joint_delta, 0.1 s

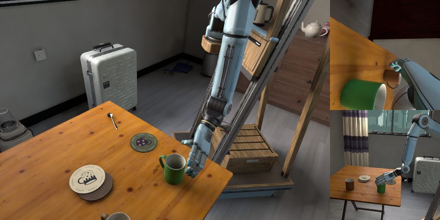R joints -75 63 -1 110 30 -48 -62, 479 520 740, 69 0 -72, 0 100 0, 96, tips 15 -31 112, 21 125 111, 4 124 113, -13 125 110, -29 120 89. Torso joints 647. Camera 649 1048 1338, -12 -81 -58, -99 11 6

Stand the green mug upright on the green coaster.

R520535497473472496512500t500510506i500491507m500491507r500490507l501492508
